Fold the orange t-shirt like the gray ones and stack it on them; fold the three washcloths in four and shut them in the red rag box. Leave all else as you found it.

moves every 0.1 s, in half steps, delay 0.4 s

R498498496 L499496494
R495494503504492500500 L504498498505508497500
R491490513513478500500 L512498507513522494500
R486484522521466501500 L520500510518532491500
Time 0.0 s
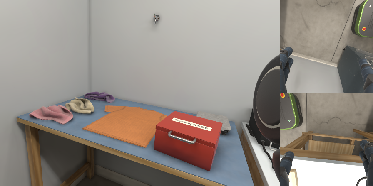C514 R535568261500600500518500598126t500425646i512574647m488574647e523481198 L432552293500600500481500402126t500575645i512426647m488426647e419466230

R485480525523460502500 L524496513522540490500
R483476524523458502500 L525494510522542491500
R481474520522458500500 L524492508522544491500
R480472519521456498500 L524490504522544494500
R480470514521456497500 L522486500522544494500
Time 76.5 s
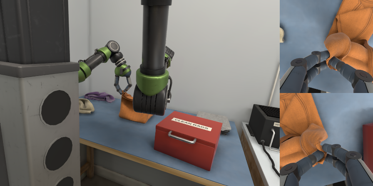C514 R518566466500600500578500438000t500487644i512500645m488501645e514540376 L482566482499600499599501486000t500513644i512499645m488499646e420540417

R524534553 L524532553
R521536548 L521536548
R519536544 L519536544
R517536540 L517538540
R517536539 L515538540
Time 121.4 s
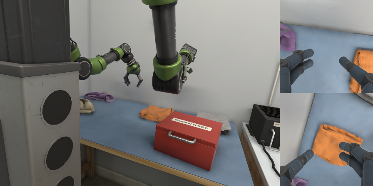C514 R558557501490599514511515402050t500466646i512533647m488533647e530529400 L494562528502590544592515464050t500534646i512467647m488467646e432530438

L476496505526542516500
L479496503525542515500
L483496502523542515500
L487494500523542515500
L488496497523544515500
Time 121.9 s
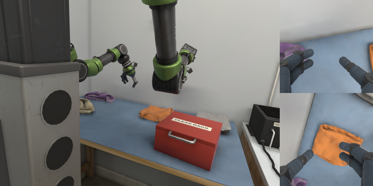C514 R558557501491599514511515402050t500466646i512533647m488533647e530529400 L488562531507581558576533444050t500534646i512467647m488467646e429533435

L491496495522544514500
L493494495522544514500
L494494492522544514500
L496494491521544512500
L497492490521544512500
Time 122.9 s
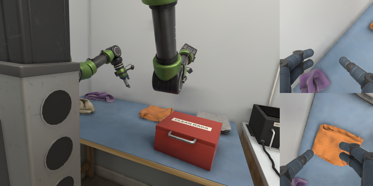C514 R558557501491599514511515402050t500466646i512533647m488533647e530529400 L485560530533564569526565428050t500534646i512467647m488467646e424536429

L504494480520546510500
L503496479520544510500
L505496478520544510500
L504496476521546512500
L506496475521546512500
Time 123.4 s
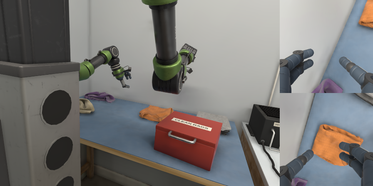C514 R558557501491599514511515402050t500466646i512533647m488533647e530529400 L487559526550557565498576435050t500534646i512467647m488467646e422537427

L505496473521546512500
L505496473520546510500
L502498472520546510500
L502498472520546510500
L500500473521544512500
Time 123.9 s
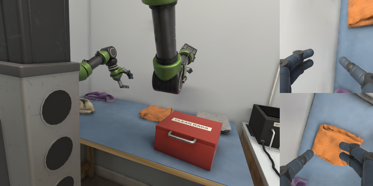C514 R558557501491599514511515402050t500466646i512533647m488533647e530529400 L488558522565553555473583451050t500534646i512467647m488467646e420538425

L500498473520542510500
L499500480515530508500
hold
hold
hold
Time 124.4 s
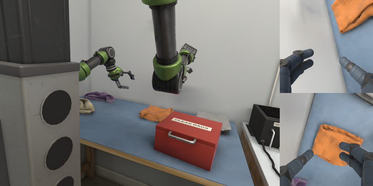C514 R558557501491599514511515402050t500466646i512533647m488533647e530529400 L489558516576551540455586475050t500534646i512467647m488467646e419539423

L499498498
hold
L498498496502504499500
L497498490506514504500
L498500483512528507500
L496502478519538511500
L495504476521542512500
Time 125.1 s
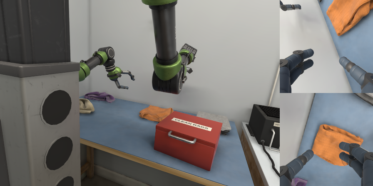C514 R558557501491599514511515402050t500466646i512533647m488533647e530529400 L489558515578552536452586481050t500534646i512467647m488467646e419539423

L494504474521544512500
L492504475521544512500
L490504476522544514500
L490506478524544513500
L488508479525544515500
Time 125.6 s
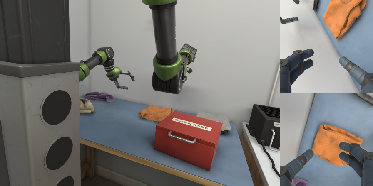C514 R558557501491599514511515402050t500466646i512533647m488533647e530529400 L488559511581553525445584501050t500534646i512467647m488467646e418539422

L486508480523544515500
L484508481523544515500
L483510484523542515500
L482510486524542517500
L480512487524542517500
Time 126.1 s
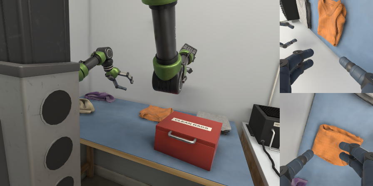C514 R558557501491599514511515402050t500466646i512533647m488533647e530529400 L487561507581558508442576531050t500534646i512467647m488467646e418540421

L479512488522542518500
L476512492522542518500
L475512494523540520500
L474510497525540519500
L473510500526540521500
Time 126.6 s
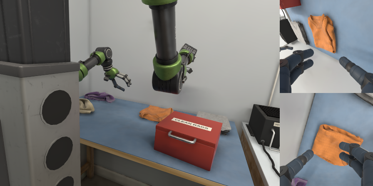C514 R558557501491599514511515402050t500466646i512533647m488533647e530529400 L483563504574567495448562559050t500534646i512467647m488467646e417540420

L471510501524540522500
L470510503524540522500
L470510506524540522500
L469510509525538524500
L468510511525538524500
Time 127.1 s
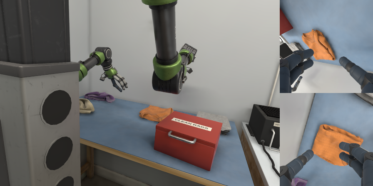C514 R558557501491599514511515402050t500466646i512533647m488533647e530529400 L478566503562578487461544581050t500534646i512467647m488467646e417540420

L467508514523538524500
L466506517524538526500
L465504519524536526500
L466502521525536528500
L467502523525536528500
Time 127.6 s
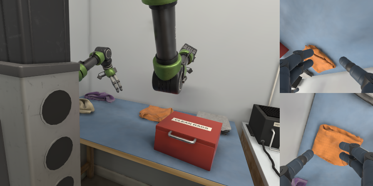C514 R558557501491599514511515402050t500466646i512533647m488533647e530529400 L471568505545589487480525595050t500534646i512467647m488467646e417540420

L467500523524534526500
L475500517516524519500
hold
hold
L497498499503502501500
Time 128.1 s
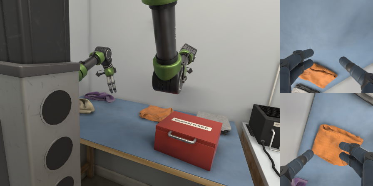C514 R558557501491599514511515402050t500466646i512533647m488533647e530529400 L464570509524597493502507600050t500534646i512467647m488467646e417540420

hold
L499498498
hold
R495498498500498500500 B501499499
R489498501 B502498498
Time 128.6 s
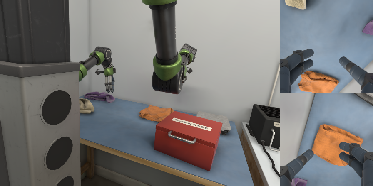C514 R558557501491599514511515402050t500466646i512533647m488533647e530529400 L462570511517598497510502600050t500534646i512467647m488467646e417540419

R481498502 B503497496
R475500503500498500500 B504496494
R466500503500496500500 B505495493
R457500503500496500500 B507494491
R449498505500494500500 B508493490
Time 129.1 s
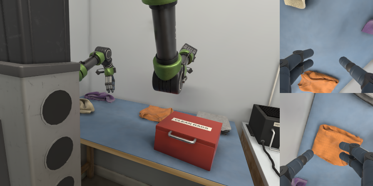C514 R558557501491599514511515402050t500466646i512533647m488533647e531529400 L463570511518598497510501599050t500534646i512467647m488467646e418540420

R441498506500494500500 B509492489
R437498508500494500500 B509491488
R430498507500492500500 B510490486
R426498507500492500500 B510490485
R422498509500492500500 B511489485
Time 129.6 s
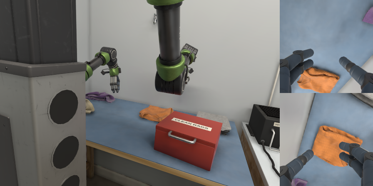C514 R559557501491599514511515402050t500466646i512533647m488533647e534530399 L472570513517598496514501599050t500534646i512467647m488467646e425540423

R420498510500492500500 B512489485
R418500511500492500500 B512489485
R416500510501492502500 B511489484
R414500511501492502500 B511488484
R415496508501492502500 B512489484
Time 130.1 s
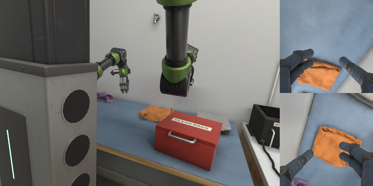C514 R560557500491599514511514402050t500466646i512533647m488533647e538531398 L488570514517598495519501598050t500534646i512467647m488467646e436540428

R419498508500492500500 B512489485
R423498511500492500500 B511490486
R425500510500492500500 B510490487
R430498507500492500500 B509491487
R435498507500492500500 B509492488
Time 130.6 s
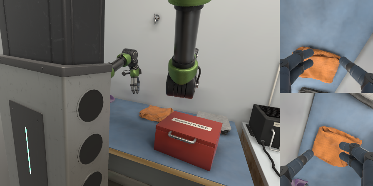C514 R560557500491599514510515402050t500466646i512533647m488533647e543532396 L505570515517598494525501597050t500534646i512467647m488467646e448540432

R441498506 B508493489
R447498506500494500500 B507493491
R456498506 B505494493
R463498502 B504496494
R471498501501498502500 B503497495
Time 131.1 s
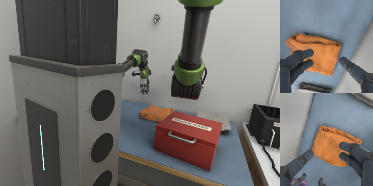C514 R559557500491599513511514402050t500466646i512533647m488533647e546532396 L519570515517598494529501596050t500534646i512467647m488467646e458540434

R478498500 B503498497
R487498500500498500500
hold
hold
hold
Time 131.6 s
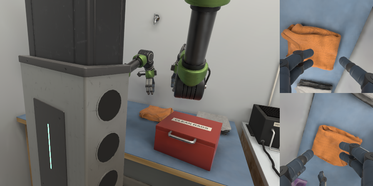C514 R558557500491599513511514402050t500466646i512533647m488533647e548532395 L527570515516598493532501595050t500534646i512467647m488467646e463540435

hold
hold
hold
R500510504497500499500t500502500i500499500m500499500 L501506502498500501500t500499500i500501500
R499522512494502501500t500508498i500494499m500494499 L503514505t500494499i500505500m500504500
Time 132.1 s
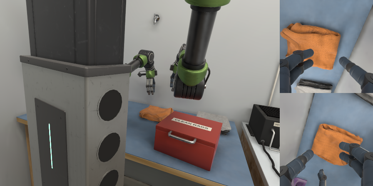C514 R557557500491599513511514402050t500466646i512533647m488533647e548532395 L527570515516598493532501595050t500534646i512467647m488467646e463540436

R498534519491504500500t500503500i500498500m500498500 L505524511496500502500t500497500i500503500m500503500
R500542522489504501500t500509498i500493499m500493499 L506530513495500503500t500494499i500504499m500504499
R501548524488504499500t500498501i500500501m500500501 L507534514493502503500t500489497i500509498m500509498
R501554526487504500500m500501500 L507538514493502503500t500501500i500500501m500500501
R500558527487504500500 L507540514493502503500t500504501i500498501m500498501
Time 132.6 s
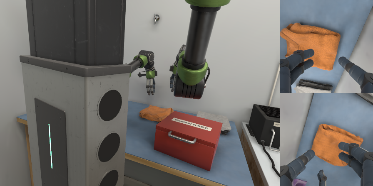C514 R557560502491599511510512401042t500471645i512530646m488530646e548531397 L527572516516598492532502595044t500531645i512470647m488469646e463540436

R499562525485506501500i500501500 L506544513493500503500
R499564521485506501500 L505544511491500504500
R500566518485506501500 L504546509491500504500
R500568513485506501500 L503548505493502503500
R501568511485506501500 L504546503495502503500
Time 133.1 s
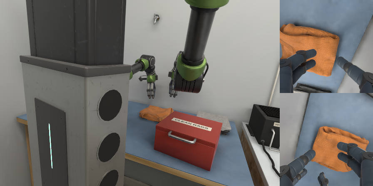C514 R557571507491600501507502400044t500469646i512530647m488530646e548527404 L529580519513598487533508594042t500530645i512471647m488471646e466538440

R501566506488504499500 L503544501
R500562500493502499500 L501544497498500501500
R501558497 L499542498
R500554496 L498538496
R500548496 L499532498
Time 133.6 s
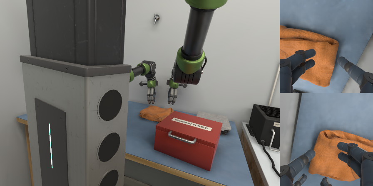C514 R557585511490599491503491400044t500469646i512530647m488530646e549520413 L529589521511598481533514593043t500531645i512471647m488470646e468537444

R501542497 L501528497
R501526497 L501520497
R501514497
hold
hold
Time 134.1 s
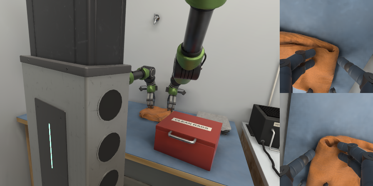C514 R557596511490599489503489401044t500469646i512530647m488530646e549517416 L529597521511598481533515593043t500531645i512470647m488470646e468537444

hold
hold
R497500495t500505500i500495500m500495501 L497500495t500495500i500505500m500505500
R497500493m500496500 L498500492
R495500489t500505500i500495500m500495500 L497500490i500505500
R497500488t500505500i500495500m500495500 L497498490t500495500i500505500m500505500
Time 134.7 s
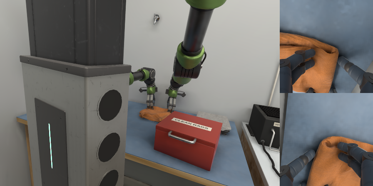C514 R557598511490599489503489401044t500469646i512530647m488530646e549517417 L529598521511598481533514593044t500531645i512470647m488470646e468537444

R497500488t500505500i500495500m500495500 L497498490i500505500m500505500
R497498488t500505500i500495500m500495500 L497500488t500495500i500505500m500505500
R495500489t500505500i500495500m500495500 L497500488t500495500i500505500m500505500
R495500489t500505500i500494500m500496500 L497500490i500505500m500505500
R496500491t500506500i500494500m500496501 L497500493t500495500i500505500m500505500
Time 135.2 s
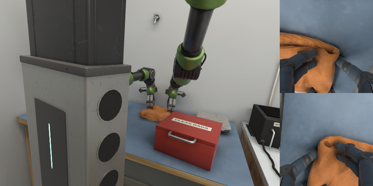C514 R557598509490599489503489401031t500476646i512524647m488524646e549518415 L529598520511598481533515593031t500524645i512476647m488476646e467537443

Rt500506500i500494500m500496501 Lt500495500i500505500m500505500
Rt500506500i500494500m500496501 L498500496t500495500i500505500m500505500
Rt500506500i500494500m500495500 Lt500495500i500505500m500505500
Rt500506500i500494500m500494500 Lt500495500i500505500m500505500
Rt500507499i500493499m500494499 Lt500495500i500506500m500505500
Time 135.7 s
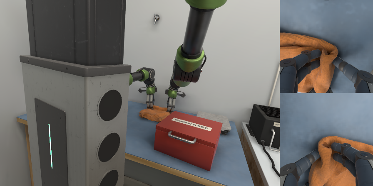C514 R556598508490599489503489401017t500483646i512517647m488519647e549520413 L528598518511598481533515593018t500518645i512482647m488483647e466538441

Rt500507499i500493499m500494499 Lt500494500m500506500
Rt500507499i500493499m500493499 Lt500494499i500507499m500506499
Rt500502499i500493499 Lt500493499i500502499m500507499
R501500497i500497499 L499500498t500498499m500507499
R498490496t500512495i500490496m500492497 L498490496
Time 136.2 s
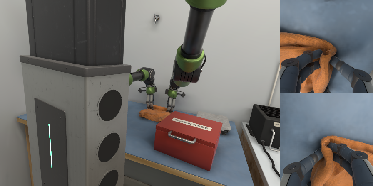C514 R556598508490599489503489401006t500489646i512511648m488514647e549520413 L528598518511598481533514593010t500513646i512485648m488487647e466538441

R497478493502502499500t500522489i500483492m500485493 L497478493502500499500t500492497i500507498m500505498
R496466491504502498500t500529483i500478488m500480490 L496466491t500482492i500514495m500512494
R494456487 L495458489504502498500t500474486i500520491m500518490
R493450486504502498500 L494450487505502497500t500473484i500520490m500520489
R492446484504500498500t500527485 L493446486t500474485i500519491
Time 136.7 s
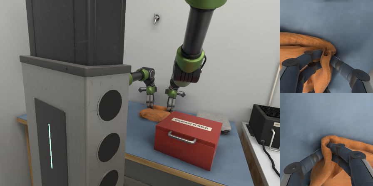C514 R556597508490599489503490401003t500490646i512509648m488511647e548521412 L528597518511598481533514593007t500512646i512486647m488491648e466538441

R492444479505500497500 L494444483505502497500
R491442478505498497500 L493442481
R490438474 L491438478504502498500
R490436471504496498500 L491436473505504497500
R489434468504496500500 L489434468505504497500
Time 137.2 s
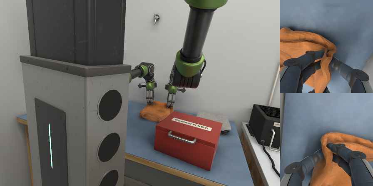C514 R555587505491599492502492400002t500491646i512509647m488511647e547526406 L527587516512598484534511593003t500510645i512489646m488490647e464539438

R490434465504496500500 L490432465505504497500
R489432463506496499500 L489432463505504497500
R490434461505496497500i500478489 L489432463
R490434461505496497500 L491434462504504498500
R492436460504496498500 L492436461504504498500
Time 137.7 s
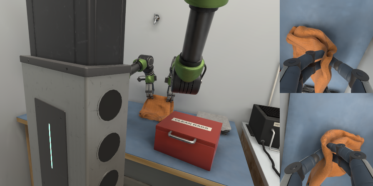C514 R552575500493600495504496400002t500491646i512509647m488511647e545530400 L525575511514598487536507593003t500510645i512489646m488490647e462541434

R493438459 L494440461504504498500
R497440457502498499500 L498442459
R503442456502500499500 L504442458504502498500
R509446455502500499500 L509444455
R516450455502500499500 L514448455
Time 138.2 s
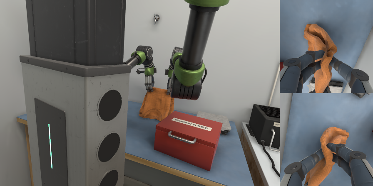C514 R551562493494600499507499400002t500491646i512509647m488511647e544533394 L523562504515598490539504592003t500510645i512489646m488491647e460541430

R520452455502500499500 L518452455502502499500
R520456455502500499500 L521456456
R520460455502500499500 L522458458
R521464456 L522462458502500499500
R523466460502500499500 L521466461
